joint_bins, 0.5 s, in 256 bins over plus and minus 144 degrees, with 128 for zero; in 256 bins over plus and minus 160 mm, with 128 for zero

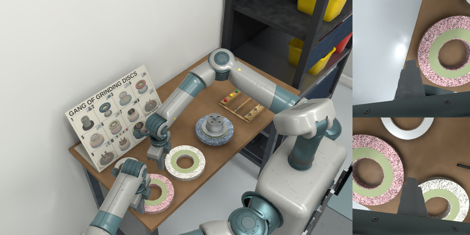R joints 104 2 -109 94 -77 71 -113, 542 93 55, 0 0 -100, 34 -94 0, 0. L joints 91 60 -93 129 89 -88 89, 468 290 55, 0 0 -100, 34 -94 0, 0. Torso joints 659. Base. Camera -75 694 1275, 45 -51 -73, -77 -64 -2

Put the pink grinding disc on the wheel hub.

125 127 127 128 125 126 129 1 125 127 127 127 124 130 129 0 128 128 128 128
